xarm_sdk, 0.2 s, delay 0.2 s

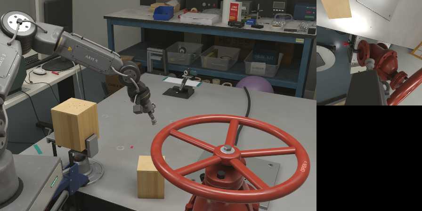R 443 385 403, 43 4 -90, 87 24 42, 40. Base. Camera 561 -674 953, -9 91 -41, 99 10 0
arm.set_servo_cartesian([443.3, 385.5, 403.1, 155.0, 4.0, 103.4])
arm.set_gripper_position(850)
base.move(0.0, 0.0, 0.0)

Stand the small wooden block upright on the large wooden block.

arm.set_servo_cartesian([427.4, 454.5, 333.6, 164.1, 1.8, 107.0])
